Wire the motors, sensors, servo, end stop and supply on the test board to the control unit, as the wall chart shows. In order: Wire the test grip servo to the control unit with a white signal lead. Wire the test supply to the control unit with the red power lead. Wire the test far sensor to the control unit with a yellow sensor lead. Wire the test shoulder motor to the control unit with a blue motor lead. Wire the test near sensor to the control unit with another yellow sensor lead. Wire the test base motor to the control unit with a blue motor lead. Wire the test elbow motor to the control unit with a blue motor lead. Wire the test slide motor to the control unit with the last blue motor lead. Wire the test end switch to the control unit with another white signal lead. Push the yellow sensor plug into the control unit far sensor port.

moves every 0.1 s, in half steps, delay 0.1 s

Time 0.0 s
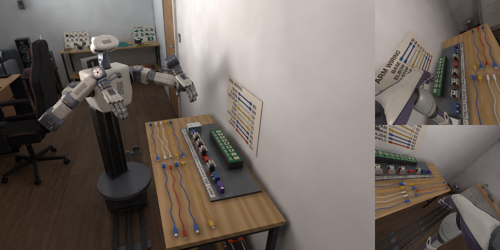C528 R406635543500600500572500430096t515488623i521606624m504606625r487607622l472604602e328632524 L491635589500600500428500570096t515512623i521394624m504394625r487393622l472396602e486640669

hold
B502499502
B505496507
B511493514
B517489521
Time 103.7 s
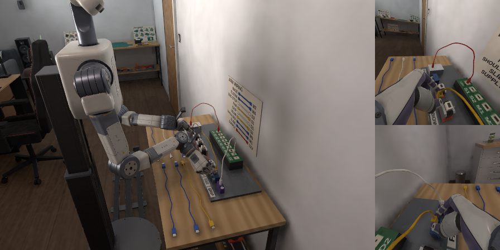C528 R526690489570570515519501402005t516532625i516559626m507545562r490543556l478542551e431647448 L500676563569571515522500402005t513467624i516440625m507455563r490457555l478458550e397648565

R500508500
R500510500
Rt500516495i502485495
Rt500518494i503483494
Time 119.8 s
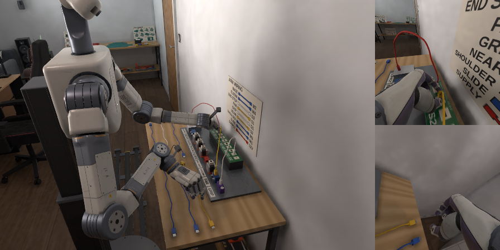C528 R503671427525594477583467456013t515527624i515567625m507543574r490540566l478539559e436638373 L542686578561578516521503402005t514467624i517441625m507455563r490457555l478458550e436637548

L499510502t504488496i501508497
L500508500t501487496
L500506500
Lt499487496i502512496
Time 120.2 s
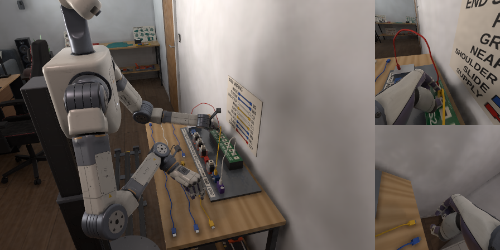C528 R503671427526594477583466456013t515527624i515567625m507543574r490540566l478539559e436638373 L542687578561578516522503402005t518467624i516440625m507455563r490457555l478458550e437637547

Lt499484495i502515495
Lt500482494i503517494
Lt500480493i503519493
Lt501477492i504521492
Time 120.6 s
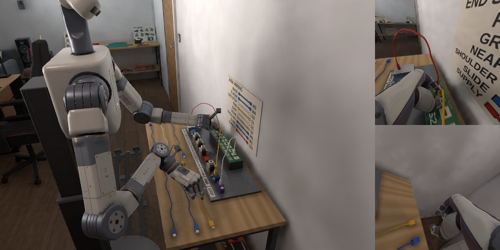C528 R503671427526594477583467456013t515527624i515567625m507543574r490540566l478539559e436638373 L542687578561578516522503402004t517467624i516441625m507455563r490457555l478458550e437637547

Lt500476491i504522491
Lt501473489i505525488
L501506503t501471487i502528486
L501508503t502471487
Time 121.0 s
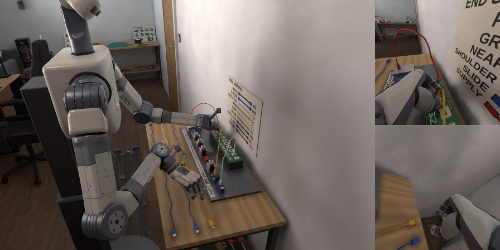C528 R503671427526594477583467456013t515527624i515567625m507543574r490540566l478539559e436638373 L542687578561578516522503402004t516467624i516441625m507455563r490457555l478458550e437637547

L499514502t503470487
L499520502i505528486
L499522502
L497522501
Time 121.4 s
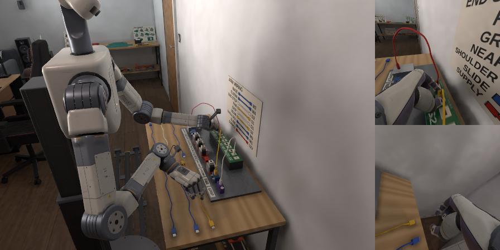C528 R503671427526594477583466456013t515527624i515567625m507543574r490540566l478539559e436638373 L542688578561577516521503402003t516466624i516441625m507455563r490457555l478458550e437637547

L497520501
L497518501
L497518501t501471487
hold
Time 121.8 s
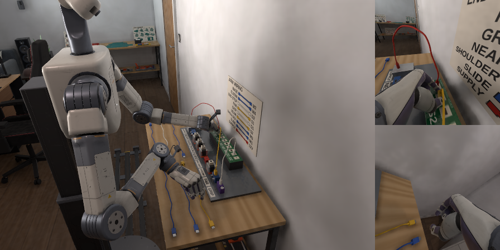C528 R503671427526594477583466456013t515527624i515567625m507543574r490540566l478539559e436638373 L542689578562577516521503402004t517467624i516441625m507455563r490457555l478458550e437637547

hold
L500506500
L502496501
L502494501t500471487e502496507
hold
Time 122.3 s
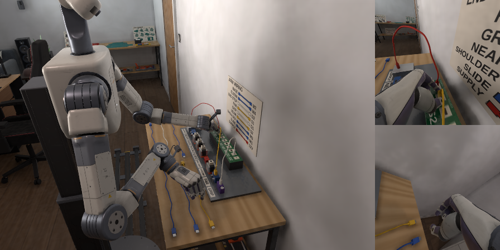C528 R503671427526594477583467456013t515527624i515567625m507543574r490540566l478539559e436638373 L542689578561578516521503402004t516467624i516441625m507455563r490457555l478458550e437637547

Lt500478492i504522491
Lt499482494i503517493
Lt499485495i502515494
Rt501502500i500499500 Lt500492498i501508498
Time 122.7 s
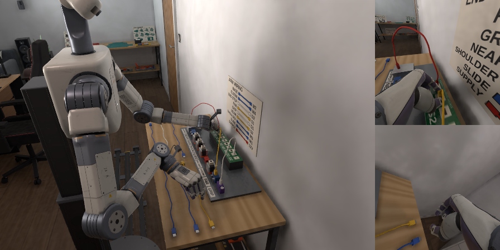C528 R503671427525594477583467456013t515527624i515567625m507543574r490540566l478539559e436638373 L542688578561578516522503402004t515467624i516441625m507455563r490457555l478458550e437636547

Rt501507499i501494499m500500499r500500499l501501499 Lt501499500i501500500
Rt500502500i500498500m499500500r499500500l501500500 Lt501501500i500498500
Rt500507498i500494498m500500499r500500499l500500499 Lt501503500i500496500
Rt500497501i499502501m500500501r500500501l500500501 Lt500505499i499495499m500500502r500501502l500501501
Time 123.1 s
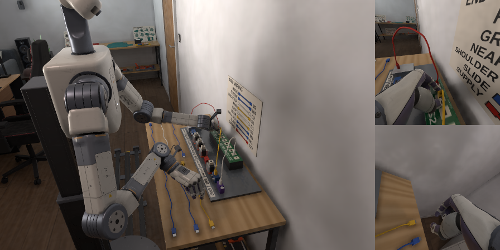C528 R503671427525594477583467456007t516531624i516563625m506543573r490540565l479539559e436638373 L542688578561578516522503402007t515469625i516439625m507455563r490457555l478458550e437636547

Rt500496501i499503501 Li499496500m500503504r500504504l501502505
Lt500502500m500501507r500501505l500501504
Lm500500504r500501503l500500504
L494498498m500500503r500499504l501501504
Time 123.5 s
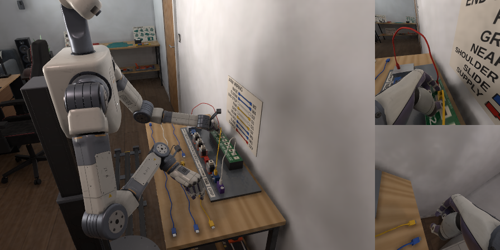C528 R503671427525594477583467456010t515529624i515565625m506543574r490540566l479539560e436638373 L542688578561578516522503402013t515473624i515434625m507457567r490459559l478460554e437636547

L484494497t500499500m499500502
R500502500497498501500 L475486494501500498500r500499503l501501503
R498504499 L472476489500500492500m500500502r500500502
R499506497495496503500 L467458479500500487500m500500502
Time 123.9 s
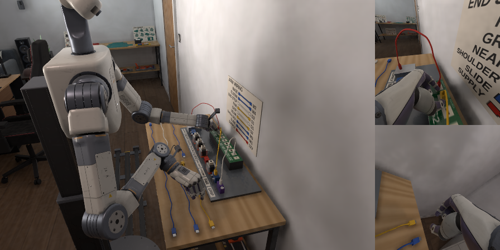C528 R503671427525594476584467457011t515528624i515565625m506543574r490540566l479539560e436638373 L540687577561578516522503402012t515473624i515434625m506457570r490458563l479461558e434638548

R499508497492494504500 L454438467498500485500m500500502r500501501
R501510498492492506500 L443424453500500487500m500500502r500501501e432518508
R499512497492492506500 L441418446500500492500e442514503
R499512497490492505500 L445416441499500496500m500499502e458510495
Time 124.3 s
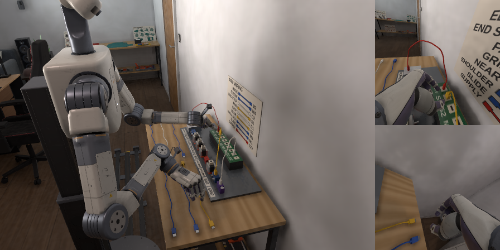C528 R503673427524593473586467461011t515528624i515565625m506543574r490540566l479539560e437637372 L531675571568572515522500402012t515473624i515434625m506457572r490459565l479461559e422641549

R499512497490492505500 L447416440e468510490
R501512498490492505500 L448418438500500500500e474508488
R501514498490492505500 L446418437e481508486
R499514497490492505500 L440424444505504506500e482506490
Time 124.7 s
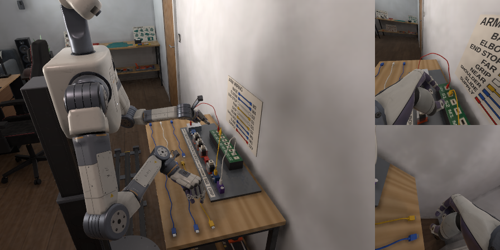C528 R503675426522592468589468468011t515528624i515565625m506543574r490540566l479539560e438637372 L520658559569571515522500402013t515473624i515434625m506457574r490460566l479461559e415643548

R499514497491492508500 L434432450509510513500e481502500
R499512497491492508500 L433450467513516519500e478496516
R499512497490490505500 L440474485516520524500e470494522
R499512497490490505500 L447494502516522528500e461498517
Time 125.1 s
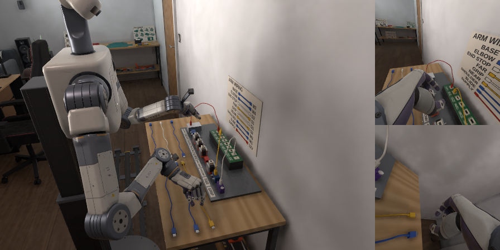C528 R502678425520591463592470475011t515528624i515565625m506543574r490540566l479539560e439637371 L507645550565575515516506401013t515473624i515434625m506457574r490460566l479461559e410643548

R499512497490492505500 L451504508518524529500e456500507
R499514497489492507500 L456506505518524529500e456500501
R499514497490492505500 L460510502519522527500e462498507
R501512498490492505500 L465514498519522527500e471492518
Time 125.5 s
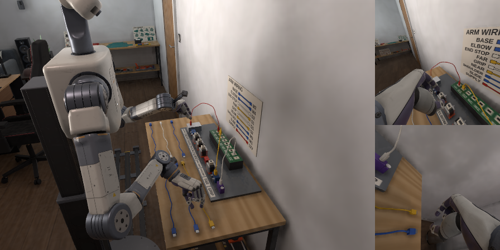C528 R502681425519589458595472483011t515528624i515565625m506543574r490540566l479539560e440636371 L497645550552584515498519402013t515473624i515434625m506457574r490460566l479461559e402643550

R499512497490492505500 L473520494519522527500
R499512497489490507500 L481524488518524529500
R499514497489490507500 L484530483516524528500
R499514497492492506500 L488532479517524526500e489502495
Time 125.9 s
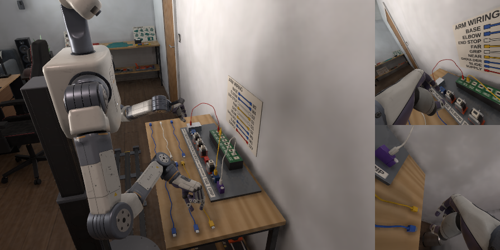C528 R502683424518586453596475491011t515528624i515565625m506543574r490540566l479539560e441636371 L490649549538590519478529407013t515473624i515434625m506457574r490460566l479461559e398641554

R499514497492492506500 L488534477519522527500e488506486
R499514497490492505500 L489534476519522527500
R499514497489492507500 L491532476519524527500
R499514497489492507500 L492534479519524527500
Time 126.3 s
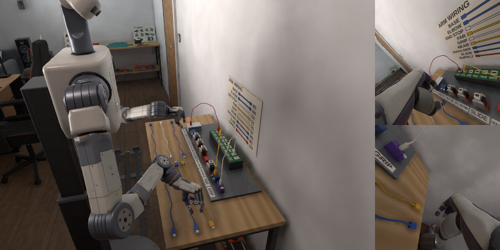C528 R502686423517584448598479498011t515528624i515565625m506543574r490540566l479539560e442636371 L487655545524594526458534416013t515473624i515434625m506457574r490460566l479461559e396642553

R501512498490490505500 L489534480519524527500
R499512497490490505500 L488534477517522526500
R499514497492492506500 L488534477517522526500
R497514497491492508500 L489534476517524526500
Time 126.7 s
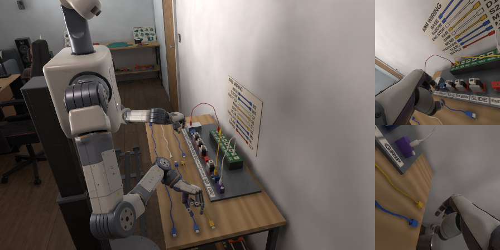C528 R501688423517580443598483506011t515528624i515565625m506543574r490540566l479539560e443635371 L485662541512593535439535429013t515473624i515434625m506457574r490460566l479461559e397641555

R499514497490492505500 L488534477519524527500
R499512497490492505500 L488534477519524527500
R499512497490492505500 L490534478517522526500
R499512497489490507500 L489536476516524528500
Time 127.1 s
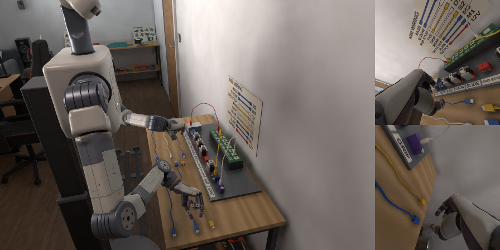C528 R501691422517577439598487512011t515528624i515565625m506543574r490540566l479539560e444635371 L482669537502589546423530444013t515473624i515434625m506457574r490460566l479461559e399641555

R499514497492492506500 L489536476519524527500e516500501
R499512497492492506500 L489536476519524527500
R498510499492494504500 L488534477517524526500
R498508499492494504500 L487538475517524526500
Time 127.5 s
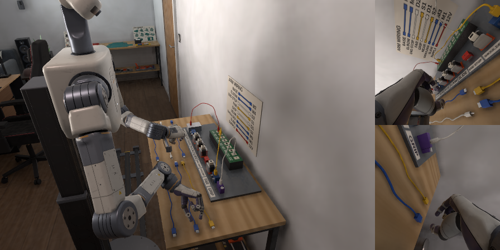C528 R501693421518574435598493518011t515528624i515565625m506543574r490540566l479539560e445635371 L480675533494582557410520461013t515473624i515434625m506457574r490460566l479461559e402641555

R498508499495496503500 L487544475517524526500
R499506497497496503500 L490554472516520524500
R501506498497496503500 L495568469511514518500
R501504498 L500568473507508511500
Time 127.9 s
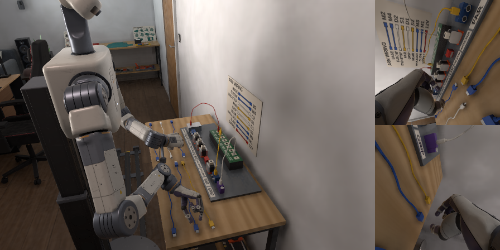C528 R500694421518572433597495522011t515528624i515565625m506543574r490540566l479539560e445635371 L477684528490573568403507478013t515473624i515434625m506457574r490460566l479461559e404642552

R500504500497498501500 L502554482e510506482
L501530490
hold
hold
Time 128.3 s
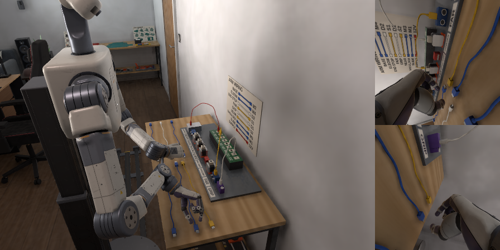C528 R501695421519571432597497524011t515528624i515565625m506543574r490540566l479539560e446635371 L477695524489570570402503481013t515473624i515434625m506457574r490460566l479461559e406644548

L500500500
hold
R500502500 L500502500t500499500i500501500
R501512504 L501514496
R499526510 L502528492
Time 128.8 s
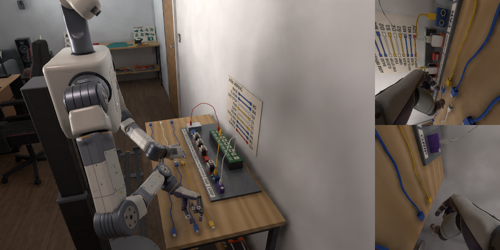C528 R501695421519571432597497524011t515528624i515565625m506543574r490540566l479539560e446635371 L477695524489570570402503481012t515472624i515434625m506457574r490460566l479461559e406644548

R499536510e503508518 L502536492500502500500
R500536508 L501538496
R501534504 L501536498
R499530502 L501532498
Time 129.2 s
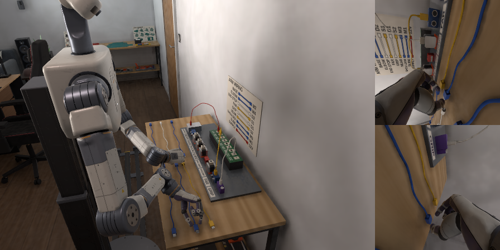C528 R500702423519571432597497523011t515528624i515565625m506543574r490540566l479539560e446637375 L478702523489570570402503482011t515472624i515434625m506457574r490460566l479461559e406645545

R498524499 L500524500
R500516500 L500516500
R500508500
hold
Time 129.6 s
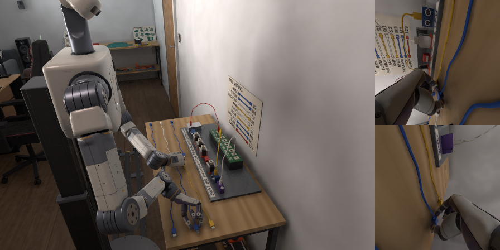C528 R500706423519571432597497524011t514528624i515565625m506543574r490540566l479539560e445638377 L478706523489570570402503482011t514471624i515435625m506457574r490460566l479461559e407645544

hold
Rt501506500i500495500 Lt501496500i500505500
R501502498
Ri501495500 Lt501496500i500505500
Rt502505500i501494500 Lt502496500i501505500
